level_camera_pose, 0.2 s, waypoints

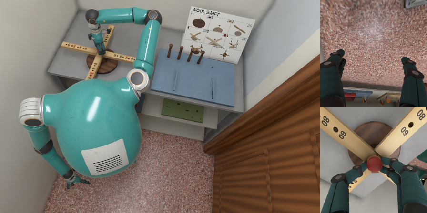R -261 956 822, -3 100 -2, 56 0 -83, 28, tips 0 -22 145, 12 25 146, -12 21 146. L -429 1640 102, 10 96 -24, 99 -7 16, 126, tips 0 75 145, 12 -74 147, -12 -74 147. Base. Camera 1873, 10 90 43, 99 -11 0
R435739455497600498556500417028t500500500i500500500m500500500 L393910275510596476599493516126t500500500i500500500m500500500 B500500500

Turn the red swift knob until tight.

R435739456497600499556500417033t500497500i500503500m500503500
